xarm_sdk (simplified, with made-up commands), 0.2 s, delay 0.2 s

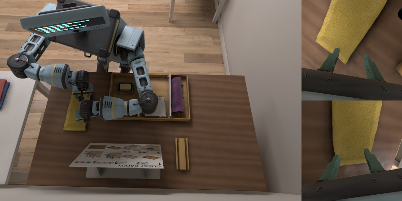R 363 20 72, 16 -28 -95, 56 -76 32, 58. L 488 105 72, 8 -33 -94, -57 76 -32, 58. Base. Camera 682 579 1157, -37 -12 -92, -34 94 1
right.set_servo_cartesian([363.4, 19.7, 72.4, 161.2, 2.3, 35.8])
right.set_gripper_position(448)
left.set_servo_cartesian([488.3, 105.0, 72.0, -161.4, -7.3, -145.8])
left.set_gripper_position(445)
base.move(0.0, 0.0, 0.0)

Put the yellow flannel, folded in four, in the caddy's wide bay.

right.set_servo_cartesian([379.7, -7.4, 79.2, 168.2, 1.7, 48.4])
left.set_servo_cartesian([482.5, 99.1, 79.0, -168.6, -10.4, -133.2])
base.move(-0.1, 0.2, 0.0)
